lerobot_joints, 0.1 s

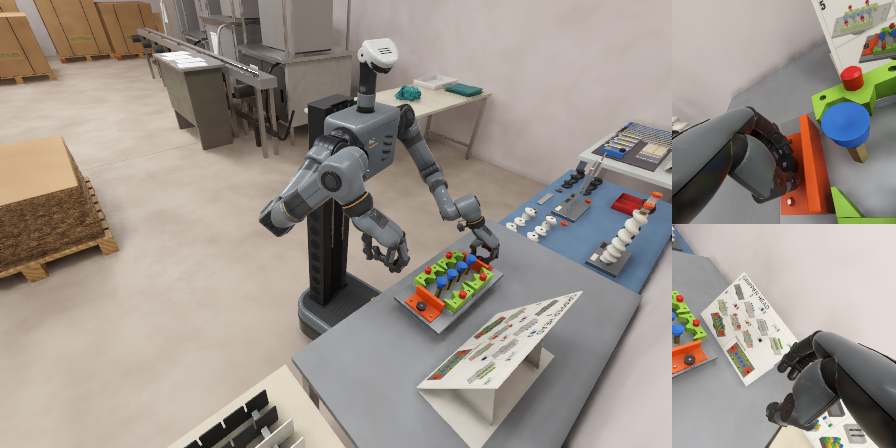R joints 3 66 40 114 79 -100 1, 452 -501 410, 1 1 -100, 99 17 1, 42, tips 17 18 123, 26 76 125, 6 76 125, -13 40 67. L joints 28 23 -49 98 3 -81 66, 583 57 85, 0 -2 -100, -99 -16 1, 22, tips 17 -25 123, 25 -63 124, 6 -63 124, -13 -40 61. Torso joints 733. Base. Camera 681 -970 898, -49 63 -61, 78 63 2
{"right_j1.pos": 2.6, "right_j2.pos": 65.8, "right_j3.pos": 40.2, "right_j4.pos": 113.8, "right_j5.pos": 78.8, "right_j6.pos": -99.7, "right_j7.pos": 1.4, "right_grip.pos": 44, "right_thumb_x.pos": 16.8, "right_thumb_y.pos": 17.6, "right_thumb_z.pos": 123.3, "right_index_x.pos": 26.2, "right_index_y.pos": 76.3, "right_index_z.pos": 124.6, "right_middle_x.pos": 5.6, "right_middle_y.pos": 76.1, "right_middle_z.pos": 124.6, "right_ring_x.pos": -13.1, "right_ring_y.pos": 40.1, "right_ring_z.pos": 67.1, "left_j1.pos": 28.1, "left_j2.pos": 23.2, "left_j3.pos": -48.5, "left_j4.pos": 98.4, "left_j5.pos": 3.5, "left_j6.pos": -81.3, "left_j7.pos": 66.4, "left_grip.pos": 23, "left_thumb_x.pos": 16.9, "left_thumb_y.pos": -25.2, "left_thumb_z.pos": 123.1, "left_index_x.pos": 25.0, "left_index_y.pos": -63.1, "left_index_z.pos": 124.3, "left_middle_x.pos": 5.6, "left_middle_y.pos": -63.5, "left_middle_z.pos": 124.3, "left_ring_x.pos": -13.2, "left_ring_y.pos": -40.3, "left_ring_z.pos": 61.1, "t1.pos": 733.4, "forward.pos": 0.0, "left.pos": 0.0, "turn_left.pos": 0.0}

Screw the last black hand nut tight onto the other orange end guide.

{"right_j1.pos": 2.6, "right_j2.pos": 65.8, "right_j3.pos": 40.2, "right_j4.pos": 113.9, "right_j5.pos": 78.8, "right_j6.pos": -99.7, "right_j7.pos": 1.4, "right_grip.pos": 43, "right_thumb_x.pos": 16.9, "right_thumb_y.pos": 17.6, "right_thumb_z.pos": 123.2, "right_index_x.pos": 26.3, "right_index_y.pos": 76.4, "right_index_z.pos": 124.6, "right_middle_x.pos": 5.6, "right_middle_y.pos": 76.2, "right_middle_z.pos": 124.7, "right_ring_x.pos": -13.1, "right_ring_y.pos": 40.1, "right_ring_z.pos": 67.4, "left_j1.pos": 28.3, "left_j2.pos": 29.2, "left_j3.pos": -49.1, "left_j4.pos": 101.7, "left_j5.pos": 11.3, "left_j6.pos": -71.9, "left_j7.pos": 54.6, "left_grip.pos": 7, "left_thumb_x.pos": 19.9, "left_thumb_y.pos": -55.4, "left_thumb_z.pos": 112.1, "left_index_x.pos": 24.0, "left_index_y.pos": -47.5, "left_index_z.pos": 118.6, "left_middle_x.pos": 5.6, "left_middle_y.pos": -48.6, "left_middle_z.pos": 117.5, "left_ring_x.pos": -13.2, "left_ring_y.pos": -40.3, "left_ring_z.pos": 59.5, "t1.pos": 733.4, "forward.pos": 0.0, "left.pos": 0.0, "turn_left.pos": 0.0}
